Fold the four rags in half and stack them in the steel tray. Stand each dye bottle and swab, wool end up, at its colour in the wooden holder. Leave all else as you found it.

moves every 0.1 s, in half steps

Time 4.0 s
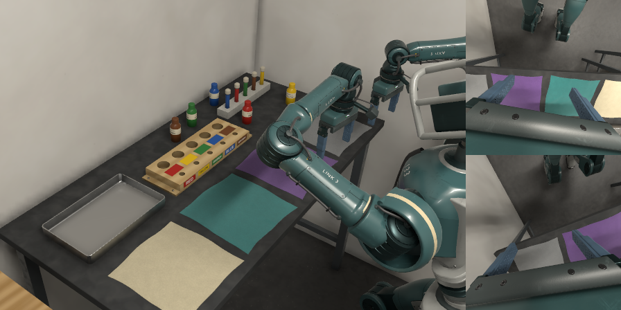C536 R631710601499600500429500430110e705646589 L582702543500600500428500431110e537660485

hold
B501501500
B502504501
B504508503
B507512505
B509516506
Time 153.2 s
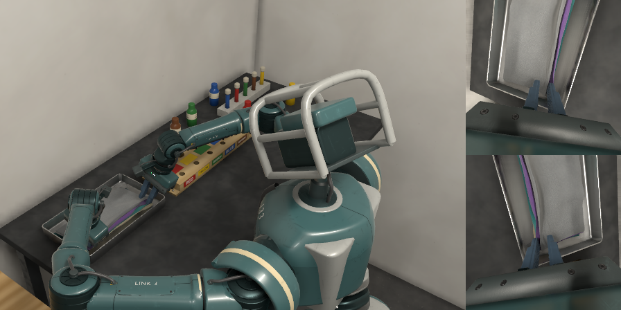C536 R450749542461592502423466554017e540693570 L419749498485592536577534445017e440690406

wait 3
L502498499
R505492496 L506490498
R509480492500500500505 L509480495500500500505
R514466491e508474504 L514468491
R515458490499502498504 L515458490499498498505e504474489
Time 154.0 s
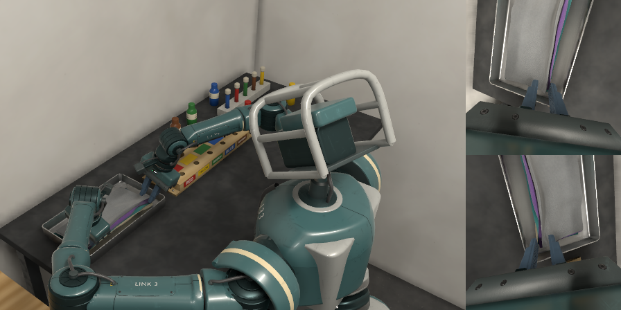C536 R452745541461592502423466554022e541691571 L421745497484592536576534445022e441688404

R517454489497500497500 L517452489496498495500
R517454489498500494503 L517452489496500495503
R519456489496500493500 L521456491498502494500
R524458491495500494504 L525460492496500493503
R529462497495500494500 L530462496495500494500
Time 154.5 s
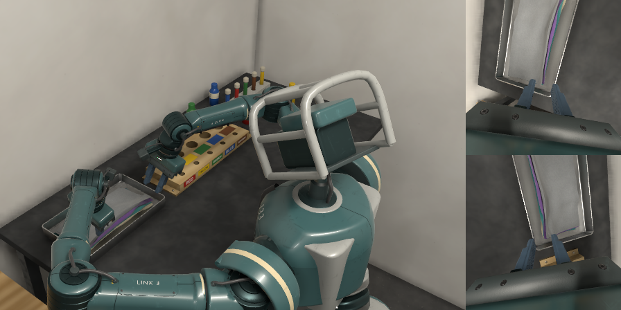C536 R458733538465594500422471555033e544684572 L427732494489594533578529445032e442682402

R533464499495500494503 L534464500495500494503
R538466499495500494500 L538466502495500494500
R541466502495500494503 L542466504495500494503
R545470504495500491500 L546468506494500492500
R546474506495500491500 L548474507495500494500
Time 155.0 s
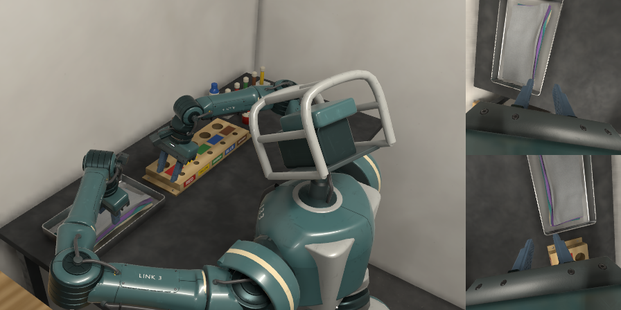C536 R469723538471596495420479557039e551680575 L438723495495596528580521443038e443677405

R538480505 L540480508498500494500
R528486505497500497500 L529486507
R515494503 L513494503499500498500
hold
R500500500 L500500500
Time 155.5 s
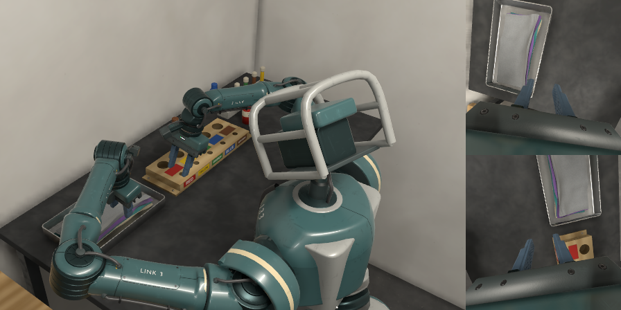C536 R475720539474596493420482557039e555679576 L444720496497596526580518443038e443675407

hold
hold
B500498500
B500495500
B501491501
B502488501
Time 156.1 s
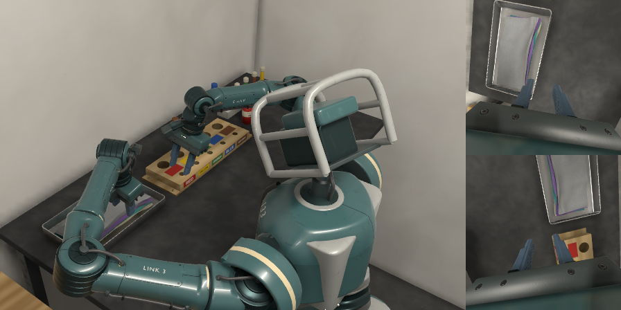C536 R477720541474596493420482557039e556679578 L446720498497596527580518443038e444675409

B502484500
B501481500
B502478501
B502475501
B503473501
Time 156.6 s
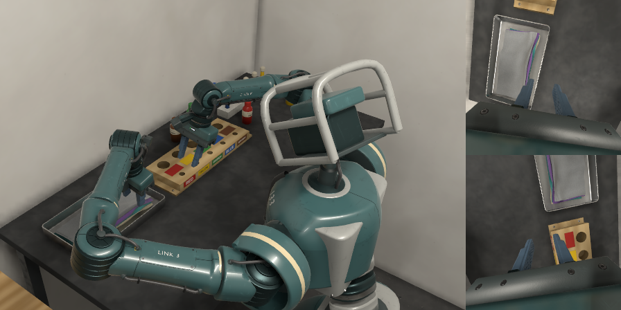C536 R482720552474596493419482557039e561679588 L451720509497596526580518443038e450675418

B503470501
B503468501
B503466501
B503465501
B503464501
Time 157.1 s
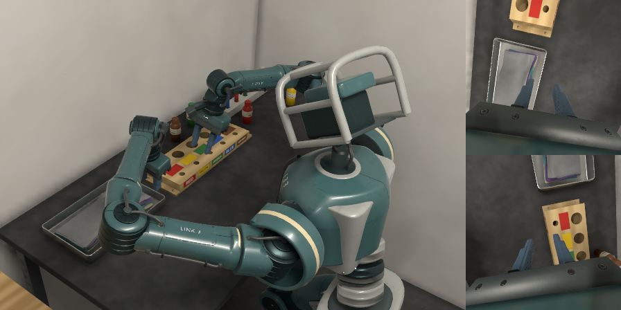C536 R491720568474596493419482556039e570679604 L460720524497596526581518444038e459675434

B504463501
B504462502
B504462502
B503462501
B503463501
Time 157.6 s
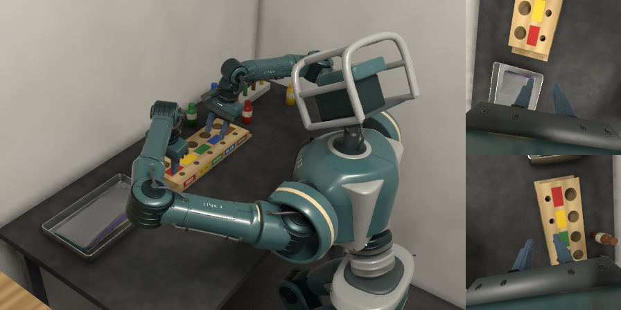C536 R501720586474596493419482556039e579679622 L470720542497596526581518444038e469675452

B503464501
B504465501
B503467501
B503469501
B503470501
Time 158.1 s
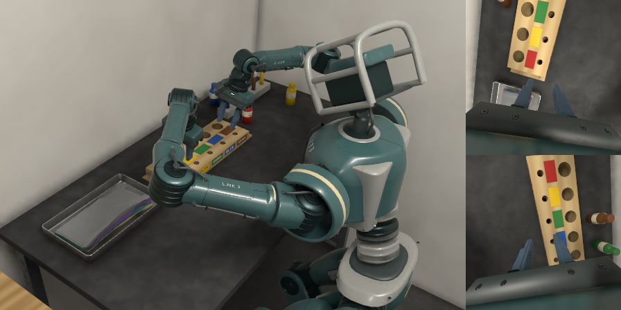C536 R509720602474596493419482556039e588679639 L479720558497596526581518444038e478675468

B503473501
B502476501
B502479501
B502481501
B501485500
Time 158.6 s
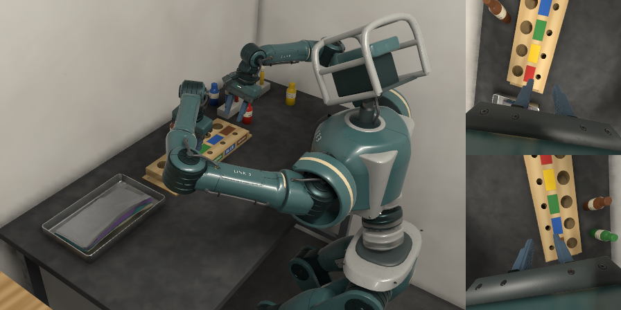C536 R515720613474596493419482555039e594679651 L485720569497596526581518445038e485675479

B501488500
B501492500
B500496501
hold
hold
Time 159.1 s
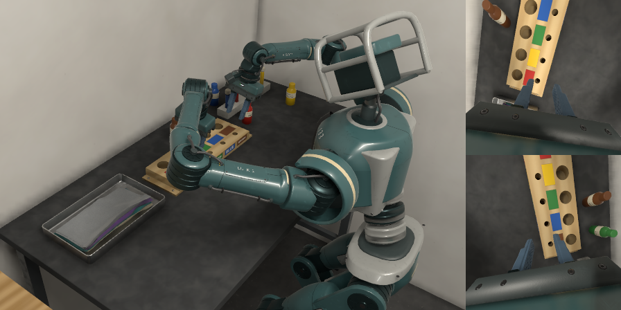C536 R516720615474596493418482555039e595679654 L486720571497596526581518445038e487675483

hold
hold
R496500501498506501500 L501500489
R492500499498512504500 L501500479
R489500499498518504500 L500498469
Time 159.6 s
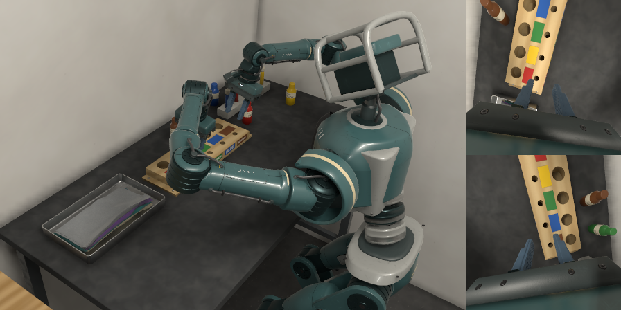C536 R515720615472596493422482560039e595679654 L486720568497596526581518445038e487675480

R484500500497524505503 L501498460
R480498501495528507500 L503498451
R477498501494532508500 L504498445
R477500501495534509500 L503498441
R477500501495534509500 L501498439
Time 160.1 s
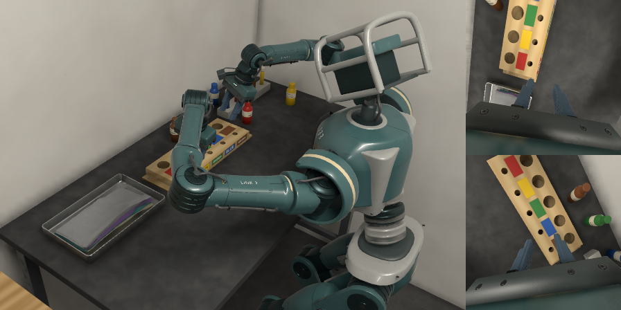C536 R510720615465594497442481579042e593679653 L487719555496596527581518445038e489677467

R477498501494534508500 L501498439
R477498504494536508500 L503498441
R476498502495536509500 L503498441
R477498501495534509500 L503498441
R478500502495534509500 L503498438
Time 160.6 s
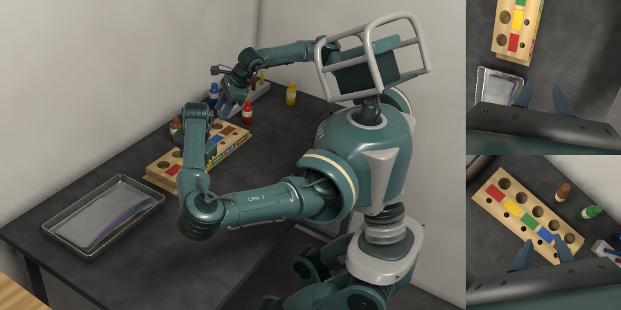C536 R503719616458591504473483595042e590679652 L488719538496596527581518445038e495681451

R477500504495534509503 L503498438
R477500504494536508500e483490488 L503498441
R478498502494536508500 L503498441
R479498499495534509500 L501496439
R478500502495534509500 L501496439
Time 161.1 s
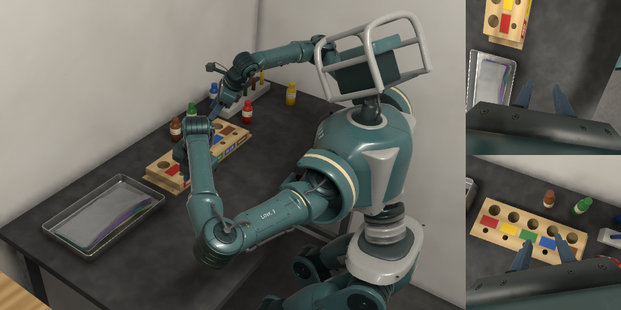C536 R496719616453587515511488599045e585677649 L489718520496596527581518445038e504687436

R478500502494534508500 L503498441
R480500504494536508500 L503498441
R478498502495536509500 L501498439
R480498501495532509500 L503498441
R483500501495528507500 L502498449
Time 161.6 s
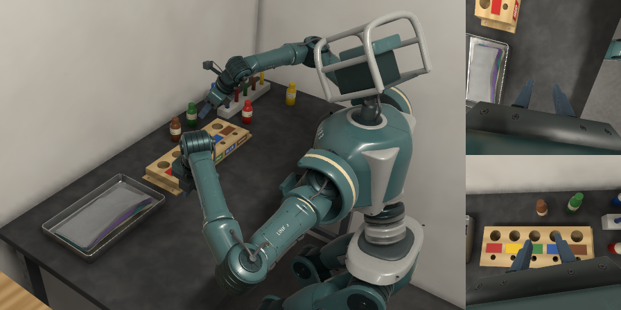C536 R491719617453585525543497590045e579677644 L490717503496596527581518445038e516693425

R487500503497526505500 L501500457
R488500502497520505500 L502500467
R490500501498514504500 L502500475
L500500487
R498500501500502500500
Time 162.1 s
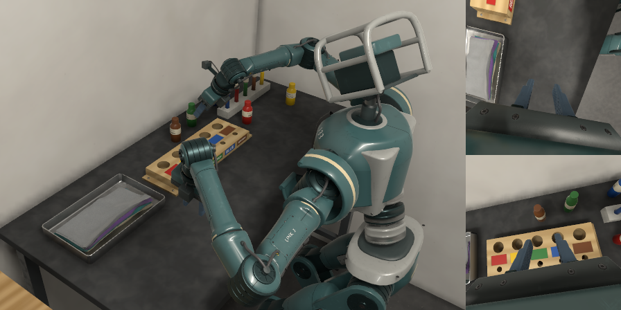C536 R488719617455584530555500583045e576677642 L490717496496596527581518445038e522696421

L500500500
hold
R500500500
R488506507
R472516516500502500500
R456524526
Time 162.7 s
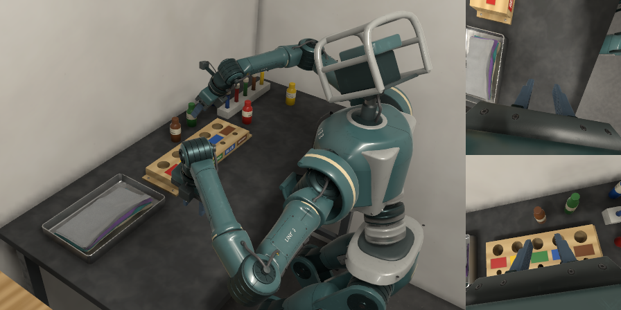C536 R485721619455584530556500583045e574678641 L490717496496596526581518445038e522696421

R444528533500502500500
R440532534500504500500
R442532533
R452526527
R465516521501502502500
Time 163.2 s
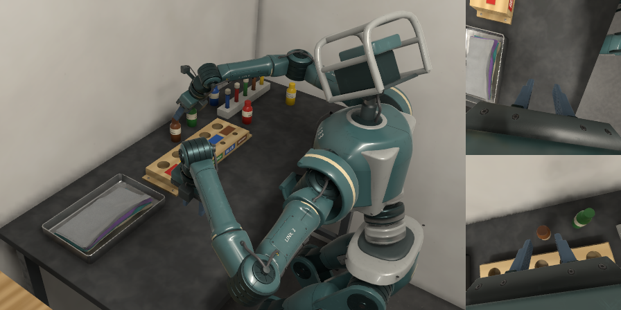C536 R470729628456584531557500582045e566684633 L490717496496596526581518445038e522696421

R481508511
hold
hold
hold
R498504501
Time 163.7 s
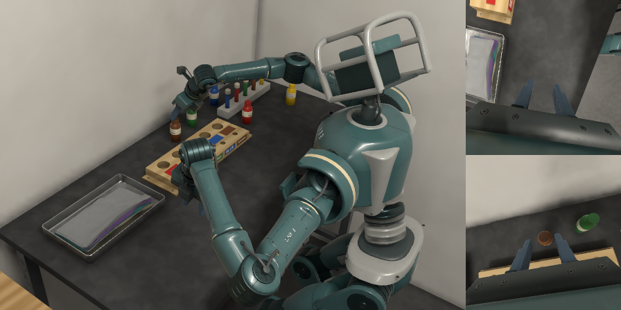C536 R468730629456584532558500581045e564685632 L490717496496596526581518445038e522696421

R495512504
R494520505
R492522506
R491522508
R491522508498500501500
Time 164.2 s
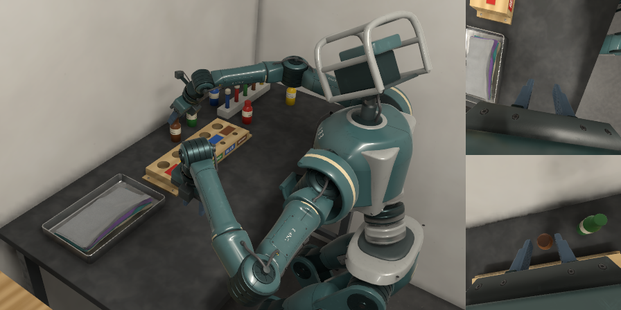C536 R465735631456584532558500581045e563688631 L490717496496596526581518445038e522696421

R494520505
R495514504
R497506503
hold
hold
R500500500500500500496
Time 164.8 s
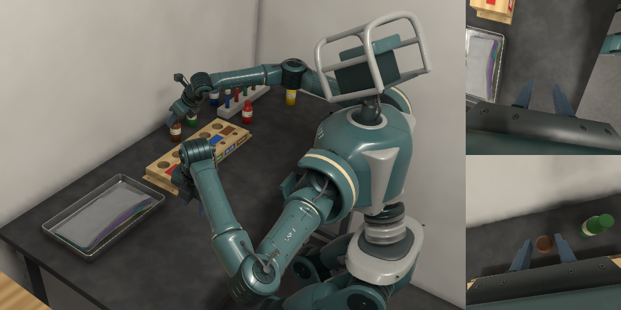C536 R465738632455584531558501581045e562690630 L490717496496596526581518445038e522696421

hold
R500500500500500500496
hold
R500500500500500500496
hold
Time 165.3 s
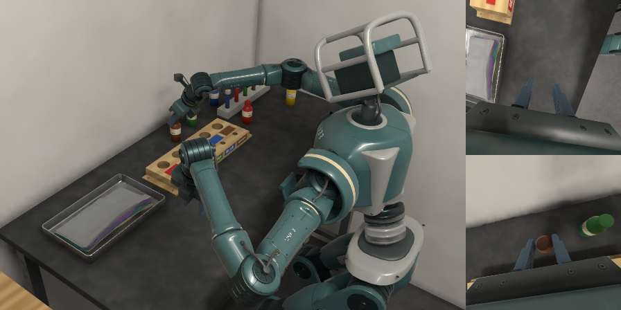C536 R465738632455584531558501581034e562690630 L490717496496596526581518445038e522696421

R500500500500500500496
hold
R500500500500500500496
hold
R500502500500500500496
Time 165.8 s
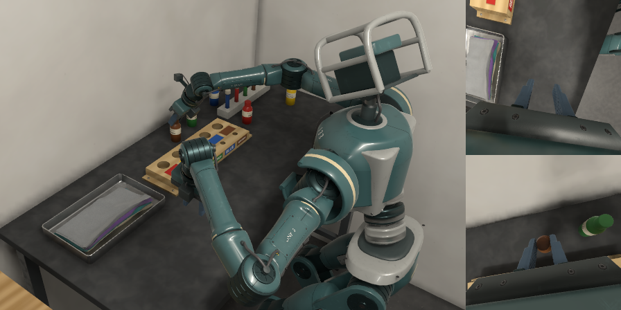C536 R465738632455584531558501581026e562690630 L490717496496596526581518445038e522696421

hold
R500504500500500500496
hold
R500504500500500500496
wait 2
R500494500
R500484500
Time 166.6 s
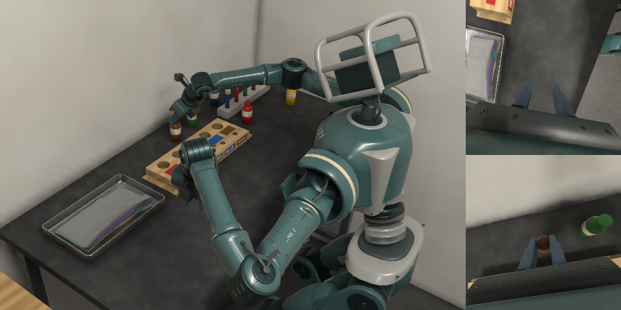C536 R465737632455584531558501581024e563690630 L490717496496596526581518445038e522696421

R498472501
R500468500
R500466500
R501468502
R505470503
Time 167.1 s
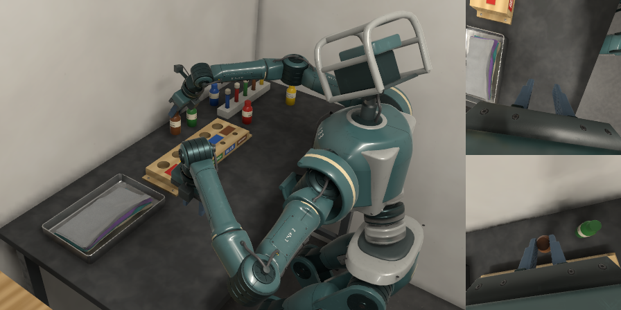C536 R465730632455584531558501581024e563686630 L490717496496596526581518445038e522696421

R512476505
R529480510
R543480514
R552484516e550480544
R558490517
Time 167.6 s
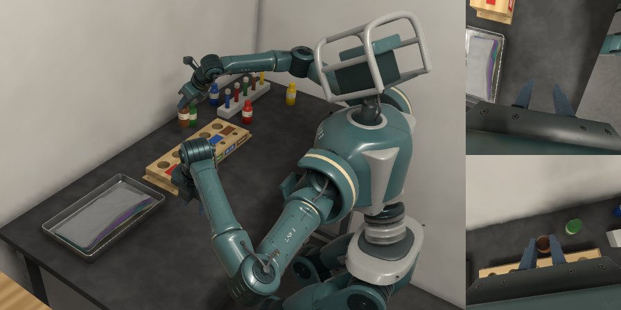C536 R474723635455583532558501581024e571682638 L490717496496596526581518445038e522696421

R557494515
R554498515
R553500513
R553500513
R550502513
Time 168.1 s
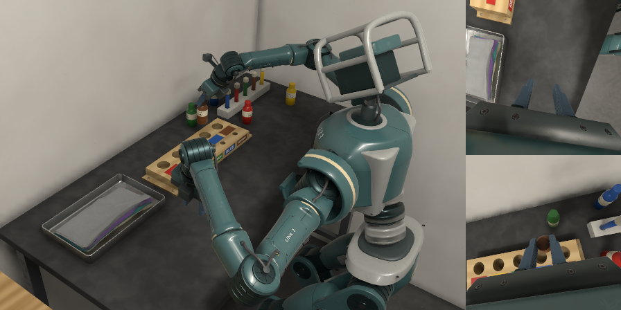C536 R489723639455583532558501581024e584680648 L490717496496596526581518445038e522696421

R546504511
R539504509
R530504508
R524508506
R517510504
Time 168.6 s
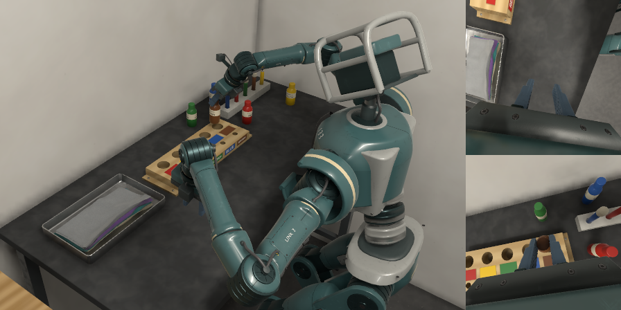C536 R499724642455583532558501581024e593681653 L490717496496596526581518445038e522696421

R511514504
R507516502
R503512500
hold
R500498500
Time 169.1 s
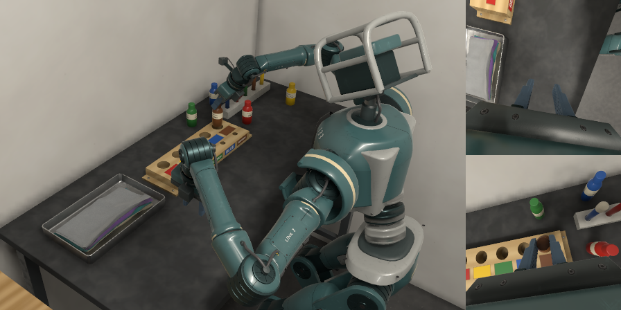C536 R501727642455584531558501581024e594682654 L490717496496596526581518445038e522696421

hold
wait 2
R500502500498500501500
R502504499497500500500
R503506500
R500506500
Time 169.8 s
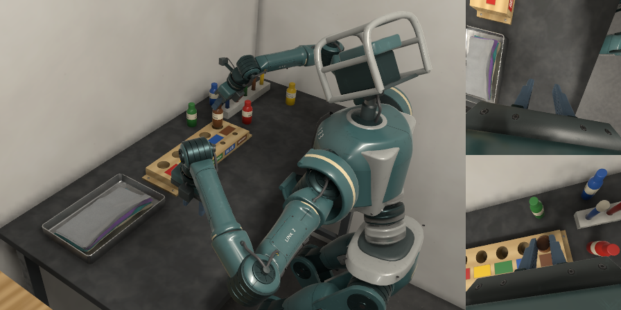C536 R501728642455584530558502581024e595683654 L490717496496596526581518445038e522696421

R500508500
R500508500
R500508500
R500506500
hold
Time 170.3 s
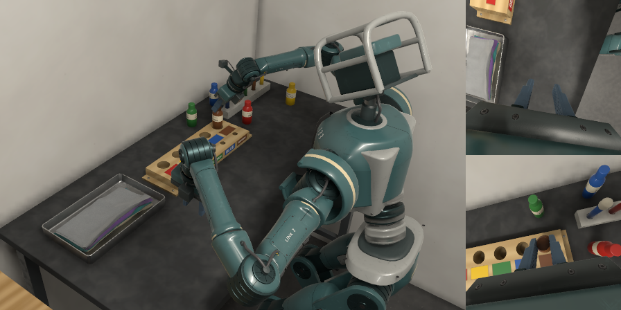C536 R501730642455584530558502581024e594684655 L490717496496596526581518445038e522696421

R500500500
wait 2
R500504500
R500508500
R500514500
R502516499
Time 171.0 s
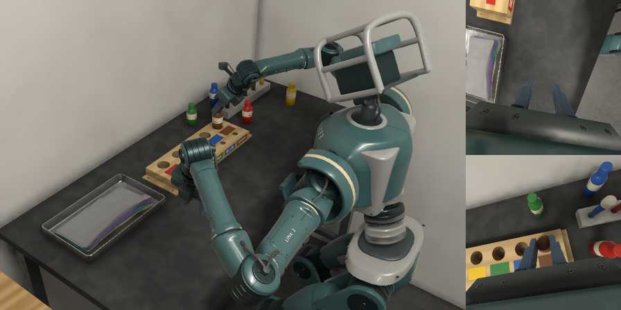C536 R501732642455584530558502581024e594685655 L490717496496596526581518445038e522696421

R502518499
R500518500
R500514500
R500510500
hold
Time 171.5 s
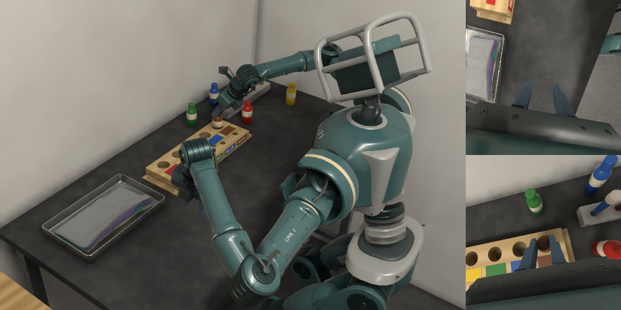C536 R501735642455584531558501581024e594687655 L490717496496596526581518445038e522696421

hold
R500504500500500500522
hold
R500500500
hold
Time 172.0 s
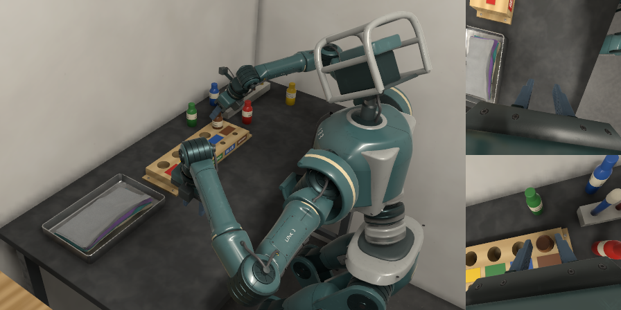C536 R501736642455584531558501581046e594687655 L490717496496596526581518445038e522696421

hold
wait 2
R500488500
R502476499
R502468499e500480497
R498466501e500480497
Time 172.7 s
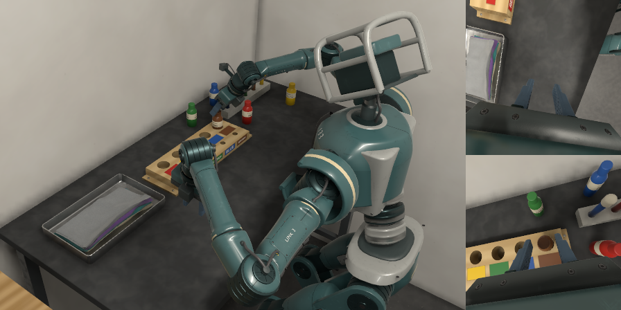C536 R501732642455584531558501581046e595684655 L490717496496596526581518445038e522696421

R483470511e489486493
R467476523502500499500e477490488
R456486529e470496486
R455496530
R455504530
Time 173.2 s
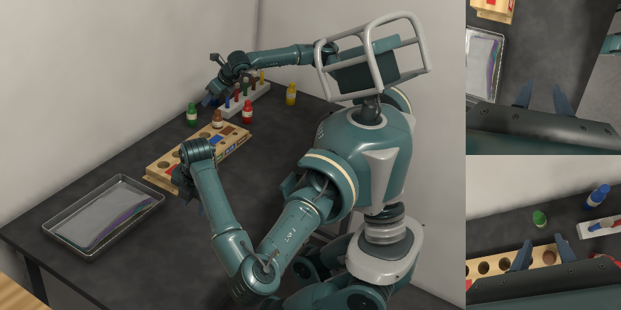C536 R492726648455584531558501581046e589682652 L490717496496596526581518445038e522696421

R453508528
R458510525
R465512521
R474514516
R481512511
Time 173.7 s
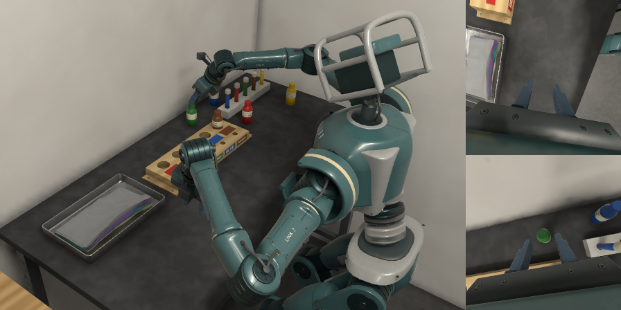C536 R482729654455584531558501581046e580685647 L490717496496596526581518445038e522696421

R490506506
R496502501
hold
hold
R497508503
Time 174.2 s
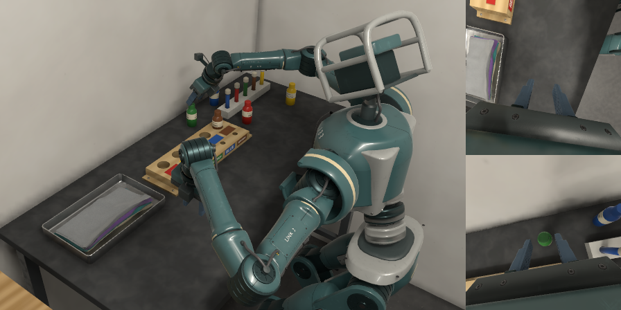C536 R480730655455584531558501581046e579686646 L490717496496596526581518445038e522696421

R494518505
R491524505
R490526506502502499500
R488524505
R491520505
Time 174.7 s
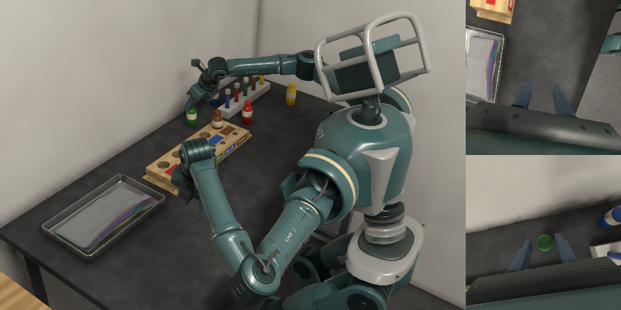C536 R477736656456584532559500581046e576689645 L490717496496596526581518445038e522696421

R497510503
hold
hold
hold
R500500500500500500496
hold
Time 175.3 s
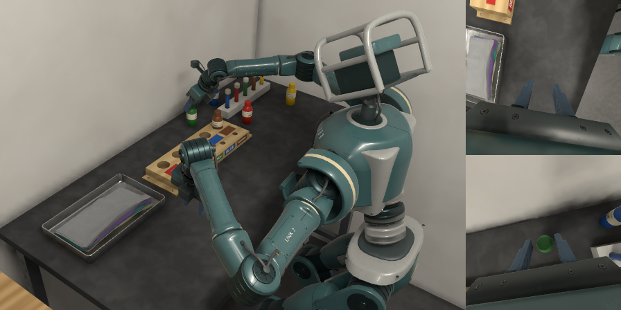C536 R477737657456584532559500581041e576690644 L490717496496596526581518445038e522696421

hold
R500500500500500500496
hold
R500500500500500500496
hold
